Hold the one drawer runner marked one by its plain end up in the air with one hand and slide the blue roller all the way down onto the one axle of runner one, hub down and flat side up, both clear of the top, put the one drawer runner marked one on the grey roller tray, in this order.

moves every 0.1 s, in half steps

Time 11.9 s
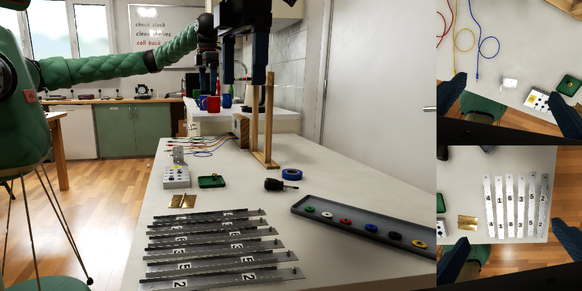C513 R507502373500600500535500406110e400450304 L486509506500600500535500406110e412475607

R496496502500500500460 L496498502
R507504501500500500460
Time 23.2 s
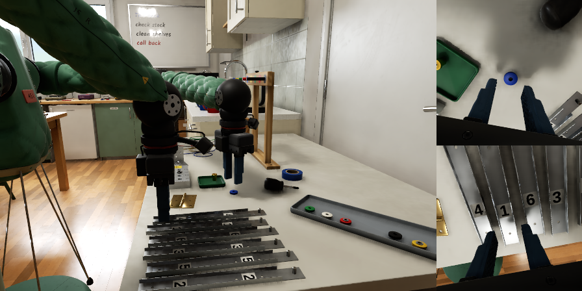C513 R470565376500600500516500401034e394431310 L506565423500600500555500416035e435500529

R493524505 L500526497
R496526504500502500500 L499528499
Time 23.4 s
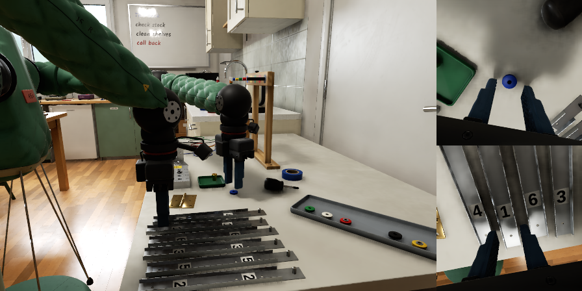C513 R469569376500600500515500401030e395433310 L506568422500600500555500416031e435502528

R497520503 L499522501
R497516500 L497516503
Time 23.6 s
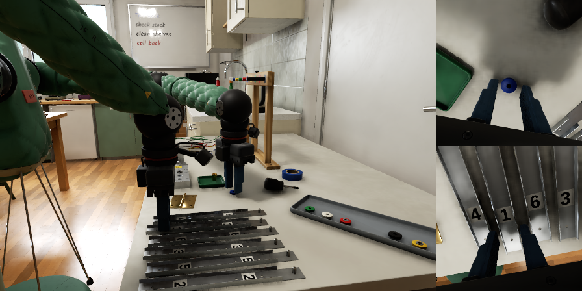C513 R469571377500600500515500401030e396435310 L506571422500600500555500416031e435504528

R497514500 L496514502
R497506500
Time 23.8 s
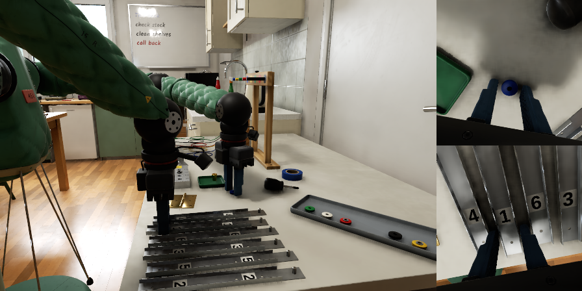C513 R469573377500600500515500401030e397436309 L506573422500600500555500416031e435505528

L499500501
L499496501
R497496503500500500470 L499496501500500500489
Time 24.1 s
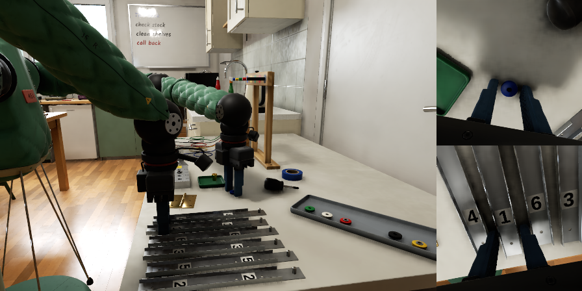C513 R469573376500600500515500401030e397437309 L506573422500600500555500416031e435505527

hold
hold
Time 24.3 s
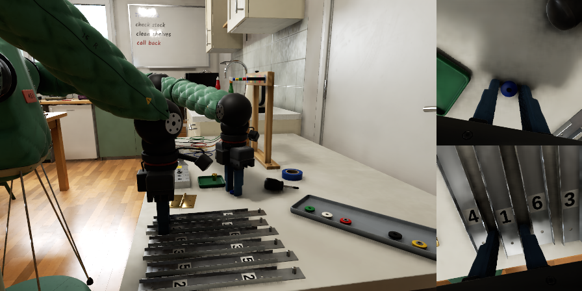C513 R469573377500600500515500401027e398437309 L506573422500600500555500416022e435505527

L496496502
hold
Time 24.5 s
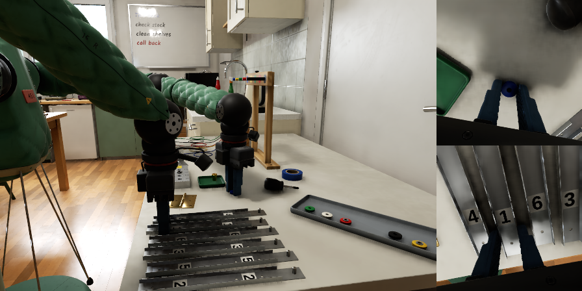C513 R469573377500600500515500401024e398437309 L506573422500600500555500416022e435505527

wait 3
R497496500
hold
R496496499 L497496500
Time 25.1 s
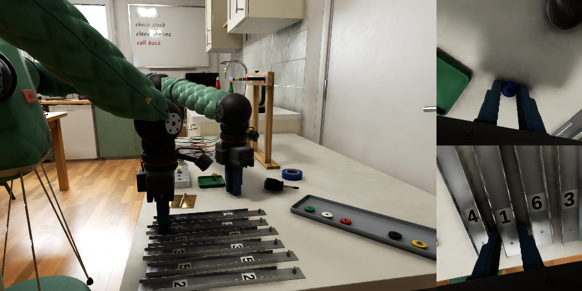C513 R469573377500600500515500401024e397437309 L506573422500600500555500416022e435505527

hold
hold
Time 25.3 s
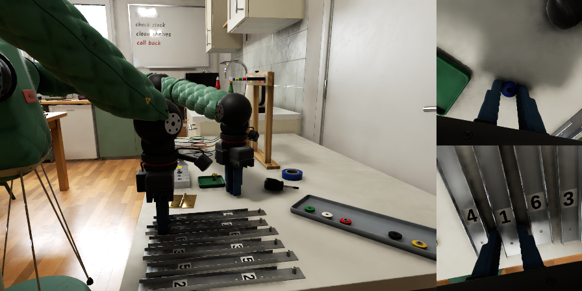C513 R469573376499600500515500401024e397437309 L506573422500600500555500416022e435505527

hold
R499476501e501498501 L497484500
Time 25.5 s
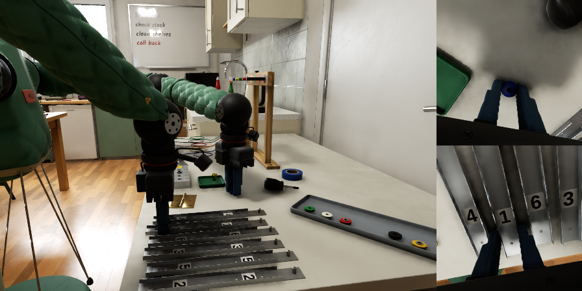C513 R469573376499600500515500401024e397437309 L506573422500600500555500416022e435505527

R497458506500496497500e493486505 L497468500
R490450526500486497500e497492503 L497450503
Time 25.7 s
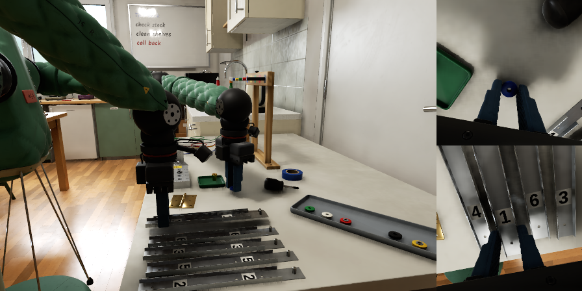C513 R469568377500600500517500401024e395433310 L506568422500600500555500416022e435503527

R482454546500476500500e507502501 L497438506
R482458559500470500500 L497430506
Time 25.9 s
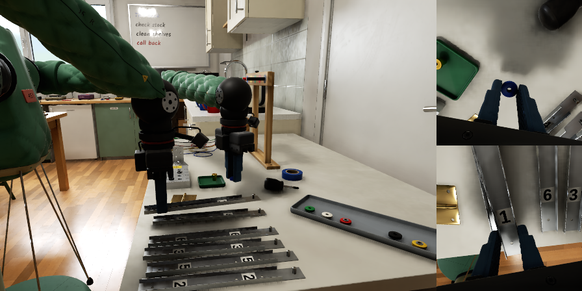C513 R467563383500600500527500404024e395431311 L506562423500600500555500416022e435500528

R480464563500466500500 L499426507
R480466563500466500500 L498430511
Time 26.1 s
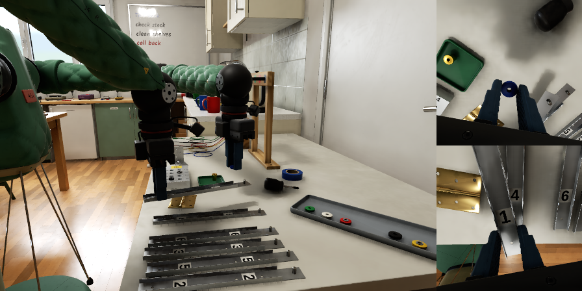C513 R465559390500600499540499408024e396431312 L506554424500600500555500416022e436495529

R480470558500468500500 L497444516
R484476545501476499500e520512505 L497468519
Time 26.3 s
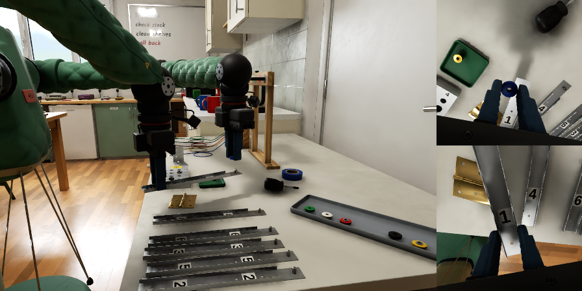C513 R463557396500600499550499414024e398432312 L506549425500600500555500416022e436492531

R487482532503484500500e517510505 L497490521
R494490516e514512499
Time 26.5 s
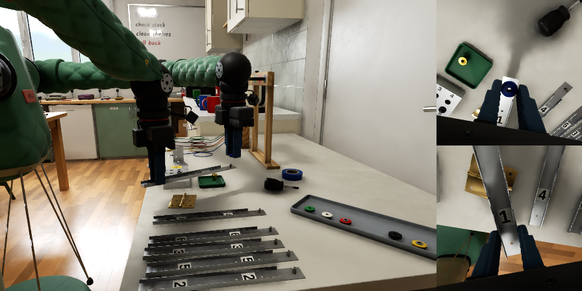C513 R462555399500600500554500416024e398431313 L506549427500600500555500416022e436492533

R497494506500498500500e513514498
hold
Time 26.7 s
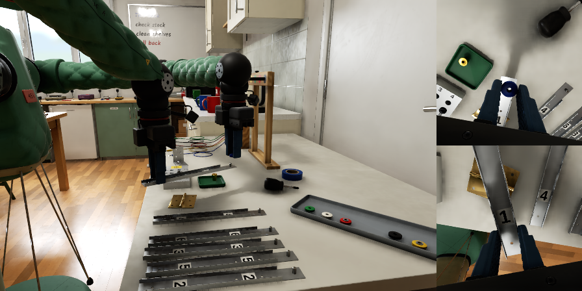C513 R462555399500600500555500416024e399432313 L506549427500600500555500416022e436492533

L496496502
hold
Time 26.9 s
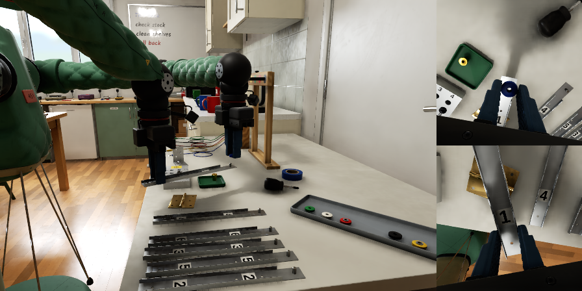C513 R462555399500600500555500416024e399432313 L506549427500600500555500416022e436492533

L492498500501500501500
L487502496503500503500
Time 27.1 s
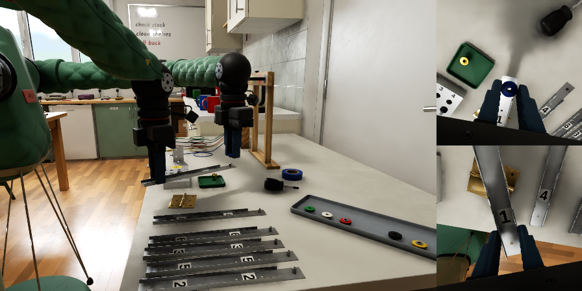C513 R462555399500600500555500416024e399432313 L505549427499600501555501416022e436492533

L487506494503500503500
L488508495
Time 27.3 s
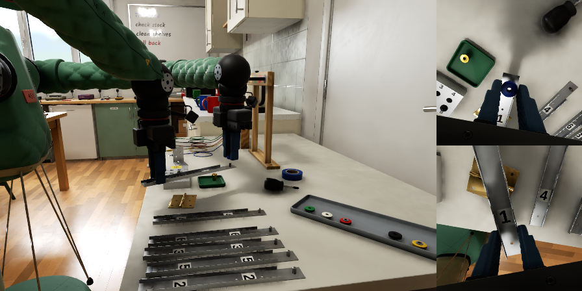C513 R462555399500600500555500416024e399432313 L504550426498600502555503416022e436492532

L493508499
L496508502
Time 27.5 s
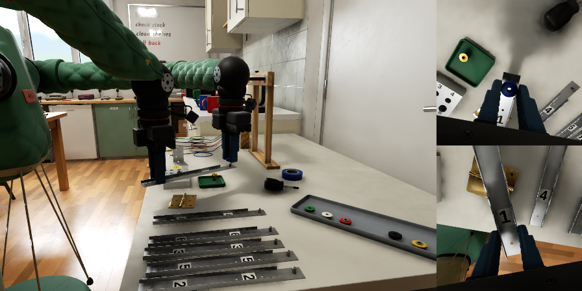C513 R462555399500600500555500416024e399432313 L504551426498600502555503416022e436493532

L496508502
L497506500
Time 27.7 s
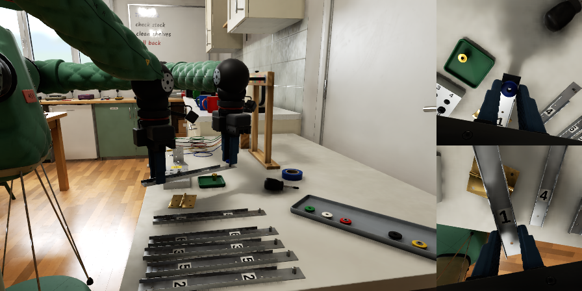C513 R462555399500600500555500416024e399432313 L504553426498600502555503416022e436493532

L499504501
hold
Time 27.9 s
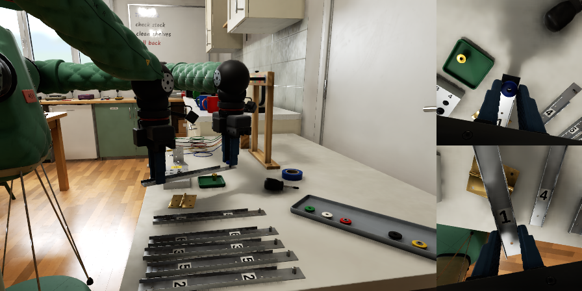C513 R462555399499600500555500416024e399432313 L504553426498600502555503416022e436494532

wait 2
L497498503
hold
L499498501
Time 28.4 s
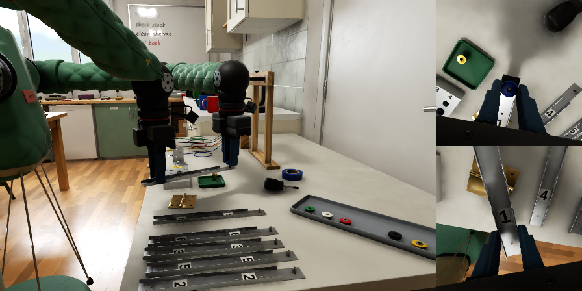C513 R462555399499600500555500416024e399432313 L504553426498600502555502416022e436494532

L499498501
R497496500501500499500 L499500501
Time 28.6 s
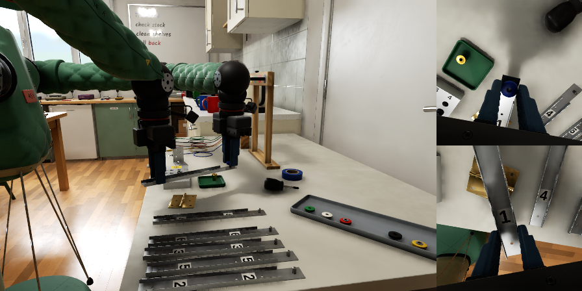C513 R462555399500600500555500416024e399432313 L504554426498600502555503416022e436494532

L496502502
L496502502
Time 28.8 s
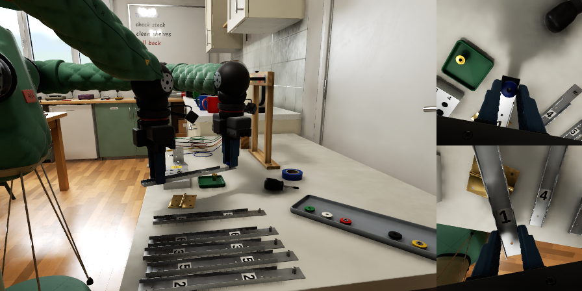C513 R462555399500600500555500416024e399432313 L504554426498600502555503416022e436494532

L497504500
L497504500
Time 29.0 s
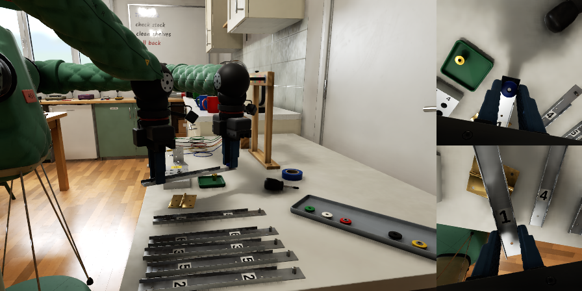C513 R462555399500600500555500416024e399432313 L504555426498600502555503416022e436495532

R499496501 L497504503
L497502503
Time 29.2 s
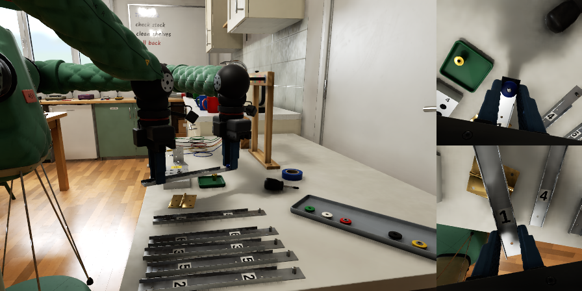C513 R462555399500600500555500416024e399432313 L504556426498600502555503416022e436495532

hold
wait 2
L497496500
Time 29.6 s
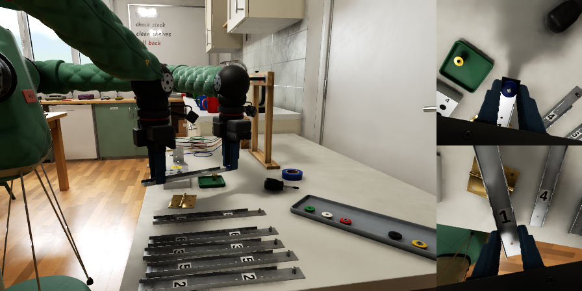C513 R462555399500600500555500416024e399432313 L504556426498600502555503416022e436495532

L497498500
hold
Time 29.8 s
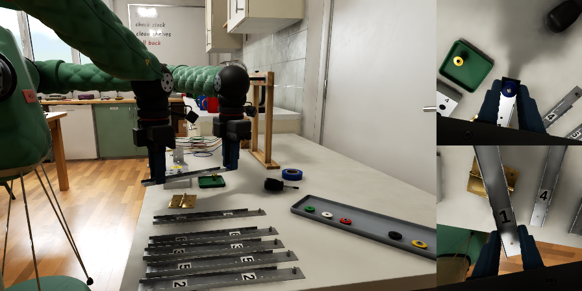C513 R462555399500600500555500416024e399432313 L504556426498600502555503416022e436495532

L497500503
hold
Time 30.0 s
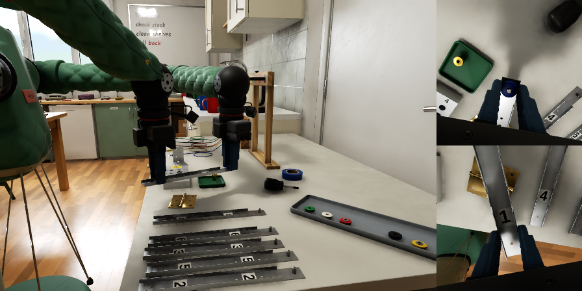C513 R462555399500600500555500416024e399432313 L504557426498600502555503416022e436496532

L497498500
L497498500
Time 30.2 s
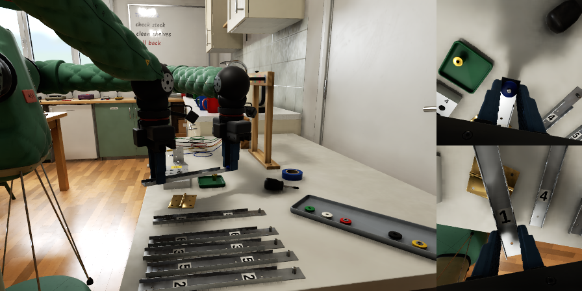C513 R462555399500600500555500416024e399432313 L504557426498600502555503416022e436496532

hold
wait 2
L499496501500500500512
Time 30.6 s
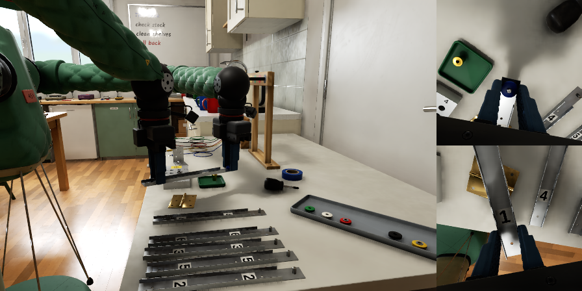C513 R462555399500600500555500416024e399432313 L504557426498600502555503416022e436496532

hold
L496496502
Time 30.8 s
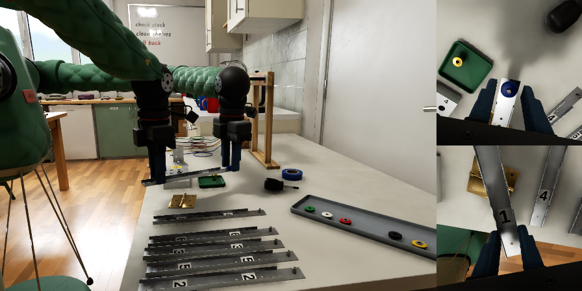C513 R462555399500600500555500416024e399432313 L504557426498600502555503416034e436496532

hold
L496486502499500499500
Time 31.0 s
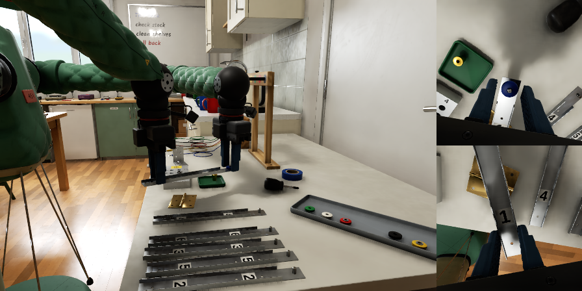C513 R462555399500600500555500416024e399432313 L504557426498600502555503416034e436496532

L497466503497500497500
R507496501499504499500 L488452516497500497500
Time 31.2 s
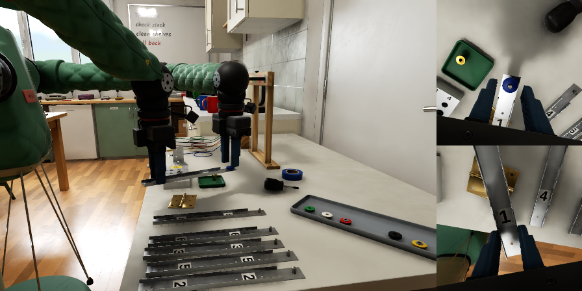C513 R462555399500600500554500416024e399432313 L504552427499600501555501416034e436494533

R526498502500512497500 L469444540
R550500502501520499500 L455444562499500499500
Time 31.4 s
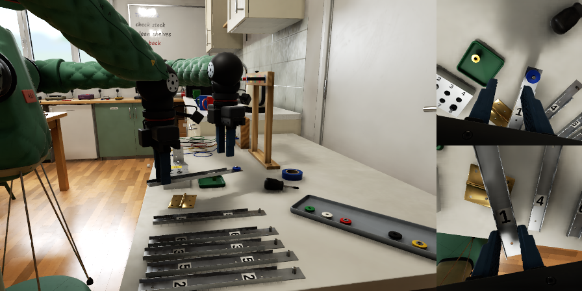C513 R466556399500600500549500413024e400432313 L500547432500600500555500416034e435491539

R571504502501528499500e555524517 L448446572
R585506502501534499500e565518529 L444448573
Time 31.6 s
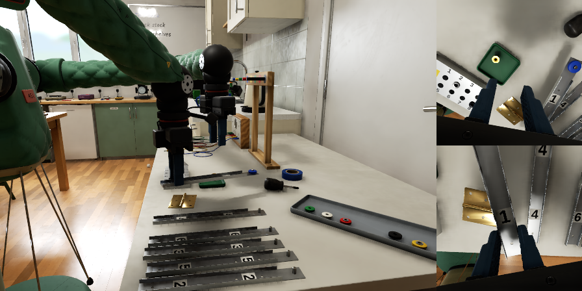C513 R475557399500600500539500408024e405434315 L494541440501600500555499416034e434488550

R591506501501536499500 L445448572
R592504500500536497500 L452454562
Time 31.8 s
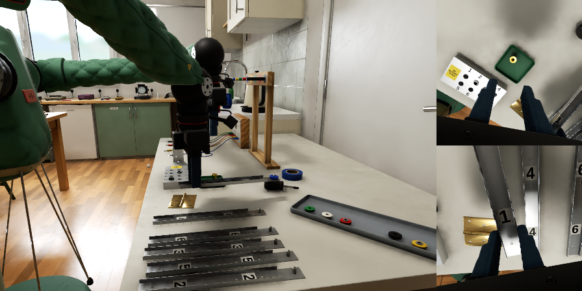C513 R485558399500600500526500403024e411435318 L489536447501600500555499416034e433485559

R589504500500536497500 L464466546
R589504500500536497500 L476480527
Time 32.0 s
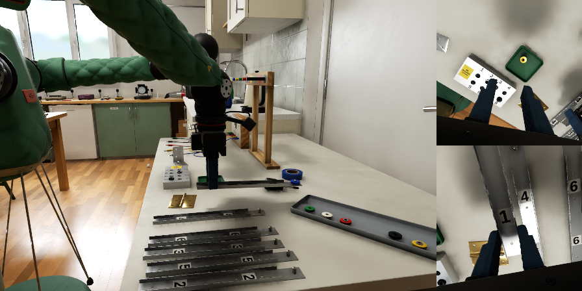C513 R495559399500600500512500401024e417435322 L485533451501600500555499416034e431483565

R592504500501536496500e569504555 L488490511
R591504501501536496500e568502559
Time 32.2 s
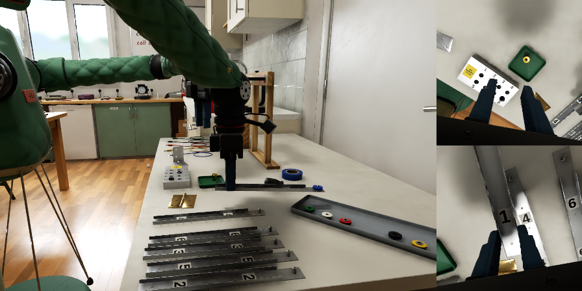C513 R506560399501600500498500400024e423435328 L485533452500600500555500416034e431483566

R591504501500536497500e568508559 L497496500
R591504501500536497500e568518556
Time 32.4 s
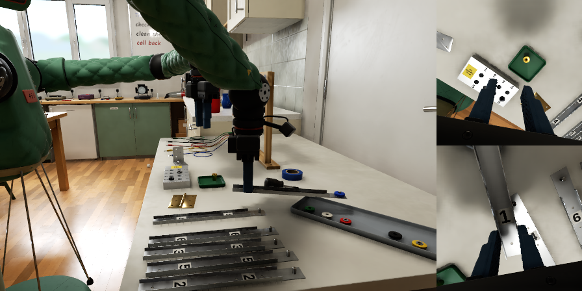C513 R516561399501600500484500401024e429434334 L485533452500600500555500416034e431483566

R591504501500536497500e568520559
R591504501500536497500 L496496502
